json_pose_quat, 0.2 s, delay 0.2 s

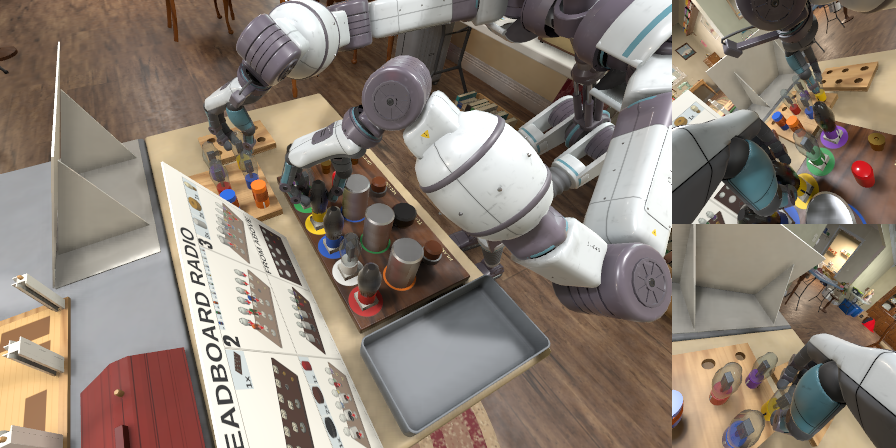R 932 -40 94, -1 0 -100, 68 -73 0, 30, tips 21 31 153, 30 81 155, 6 81 155. L 806 187 113, 0 0 -100, -92 39 0, 30, tips 21 -32 153, 30 -82 155, 6 -82 154. Camera 921 612 562, -21 -59 -78, -95 33 1
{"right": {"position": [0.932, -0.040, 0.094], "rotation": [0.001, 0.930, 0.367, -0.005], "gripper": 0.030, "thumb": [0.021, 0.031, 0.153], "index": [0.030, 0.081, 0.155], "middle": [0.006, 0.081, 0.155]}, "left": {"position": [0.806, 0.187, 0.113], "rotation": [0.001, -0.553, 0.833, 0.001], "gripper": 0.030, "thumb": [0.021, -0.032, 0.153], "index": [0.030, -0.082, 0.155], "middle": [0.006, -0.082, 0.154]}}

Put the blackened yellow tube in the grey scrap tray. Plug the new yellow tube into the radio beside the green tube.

{"right": {"position": [0.924, -0.024, 0.177], "rotation": [0.004, 0.909, 0.416, -0.002], "gripper": 0.016, "thumb": [0.024, 0.053, 0.147], "index": [0.029, 0.065, 0.150], "middle": [0.006, 0.076, 0.153]}, "left": {"position": [0.804, 0.201, 0.197], "gripper": 0.015, "thumb": [0.024, -0.054, 0.147], "index": [0.030, -0.066, 0.151], "middle": [0.006, -0.075, 0.152]}}
